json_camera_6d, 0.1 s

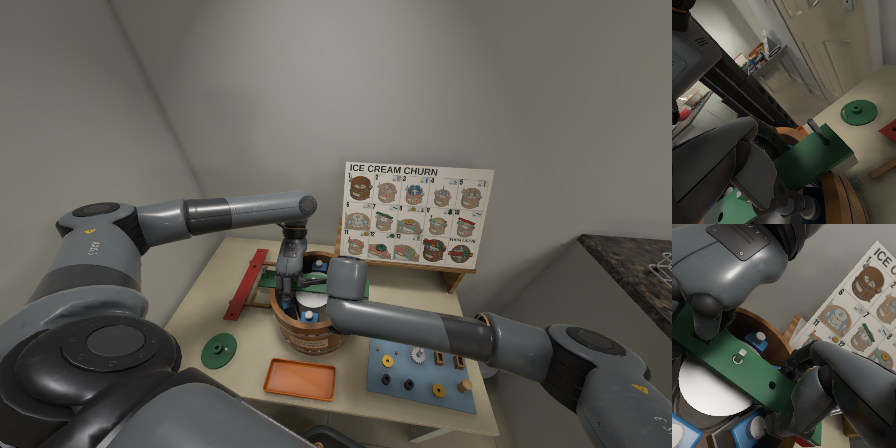R 17 171 627, 1 74 67, 11 -66 74, 55, tips 17 10 124, 27 82 125, 6 82 125, -14 43 56. L -130 163 636, 0 75 66, 10 -66 75, 56, tips 16 -7 124, 26 -79 125, 6 -79 125, -14 -43 56. Base. Camera 747, 0 -74 -67
{"right": {"position": [0.017, 0.171, 0.627], "rotation": [-0.994, -0.069, 0.087, 0.111, -0.665, 0.739], "gripper": 0.055, "thumb": [0.017, 0.010, 0.124], "index": [0.027, 0.082, 0.125], "middle": [0.006, 0.082, 0.125], "ring": [-0.014, 0.043, 0.056]}, "left": {"position": [-0.130, 0.163, 0.636], "rotation": [-0.995, -0.063, 0.074, 0.097, -0.656, 0.748], "gripper": 0.056, "thumb": [0.016, -0.007, 0.124], "index": [0.026, -0.079, 0.125], "middle": [0.006, -0.079, 0.125], "ring": [-0.014, -0.043, 0.056]}, "base": [0.000, 0.000, 0.000]}

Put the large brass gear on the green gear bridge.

{"right": {"position": [0.017, 0.171, 0.627], "rotation": [-0.994, -0.068, 0.089, 0.111, -0.666, 0.738], "gripper": 0.063, "thumb": [0.017, 0.007, 0.124], "index": [0.028, 0.086, 0.125], "middle": [0.006, 0.086, 0.125], "ring": [-0.014, 0.042, 0.061]}, "left": {"position": [-0.131, 0.163, 0.636], "rotation": [-0.995, -0.063, 0.074, 0.097, -0.656, 0.748], "gripper": 0.065, "thumb": [0.016, -0.005, 0.124], "index": [0.027, -0.086, 0.125], "middle": [0.006, -0.086, 0.125], "ring": [-0.014, -0.040, 0.062]}, "base": [0.000, 0.000, 0.000]}
